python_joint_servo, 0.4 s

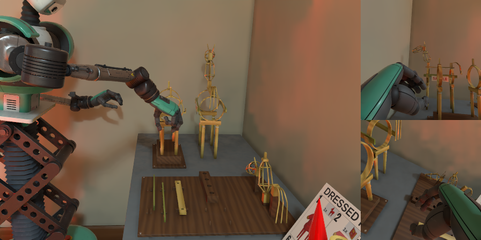R joints 91 56 -97 112 51 -54 77, 538 -134 202, 2 24 -97, 100 -4 1, 33, tips 15 18 125, 24 66 126, 6 65 126, -10 40 66, -22 39 60. L joints -51 1 23 131 149 -36 -94, 314 271 196, 79 -50 -35, -57 -38 -73, 13, tips 15 -33 124, 21 -61 125, 4 -61 125, -12 -62 122, -28 -63 109. Torso joints 253. Base. Camera 479 -1209 524, 9 96 -26, 100 -9 4
right.servo_j([1.590, 0.978, -1.686, 1.961, 0.889, -0.935, 1.343])
right.gripper.move(0.033)
right.move_thumb(0.015, 0.018, 0.125)
right.move_index(0.024, 0.066, 0.126)
right.move_middle(0.006, 0.065, 0.126)
right.move_ring(-0.010, 0.040, 0.066)
right.move_little(-0.022, 0.039, 0.060)
left.servo_j([-0.894, 0.015, 0.410, 2.278, 2.606, -0.627, -1.633])
left.gripper.move(0.013)
left.move_thumb(0.015, -0.033, 0.124)
left.move_index(0.021, -0.061, 0.125)
left.move_middle(0.004, -0.061, 0.125)
left.move_ring(-0.012, -0.062, 0.122)
left.move_little(-0.028, -0.063, 0.109)
torso.move(0.253)
base.move(0.000, 0.000, 0.000)

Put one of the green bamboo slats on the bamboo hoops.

right.servo_j([1.486, 1.138, -1.771, 1.893, 0.856, -0.671, 1.217])
right.gripper.move(0.017)
right.move_thumb(0.015, 0.029, 0.124)
right.move_index(0.023, 0.058, 0.125)
right.move_middle(0.006, 0.059, 0.125)
right.move_little(-0.021, 0.039, 0.059)
left.servo_j([-0.896, 0.014, 0.410, 2.283, 2.607, -0.626, -1.631])
left.move_thumb(0.015, -0.032, 0.124)
left.move_middle(0.004, -0.061, 0.124)
left.move_ring(-0.012, -0.061, 0.122)
torso.move(0.252)
